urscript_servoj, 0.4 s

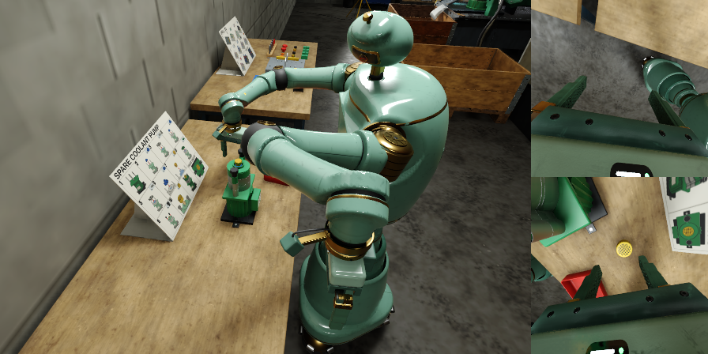R joints 88 24 -87 89 -134 108 134, 512 -97 147, 0 0 -100, 97 -25 0, 66. L joints 111 14 68 109 25 129 5, 205 580 360, 0 0 -100, 0 -100 0, 110. Torso joints 318. Base. Camera 299 899 853, 7 -78 -63, -99 -10 2
servoj([1.5285, 0.4253, -1.5143, 1.5487, -2.3350, 1.8803, 2.3421]) # right
rq_move(103) # right
servoj([1.9348, 0.2463, 1.1862, 1.9093, 0.4302, 2.2589, 0.0919]) # left
rq_move(0) # left
set_torso([0.318])
set_base([0.000, 0.000, 0.0000])

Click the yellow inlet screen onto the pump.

servoj([1.3984, 0.4191, -1.5645, 1.4447, -2.3598, 1.7006, 2.1650]) # right
set_base([0.000, 0.000, 0.0001])
